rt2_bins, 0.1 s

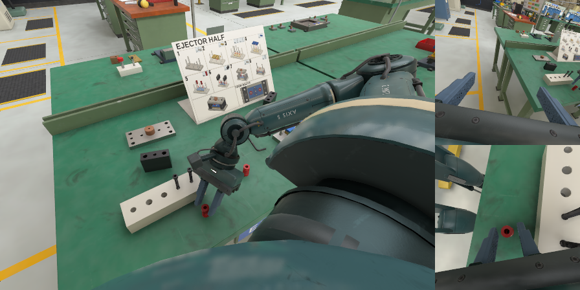R 276 -210 41, -7 53 -85, 99 10 -1, 34. L 278 390 265, 79 -53 -32, -56 -83 0, 110. Base. Head -46 45. Camera 86 -58 498, 49 -50 -71, -72 -70 0

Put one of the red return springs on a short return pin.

0 128 128 127 128 128 128 232 128 128 128 128 128 128 0 128 128 128 128 128
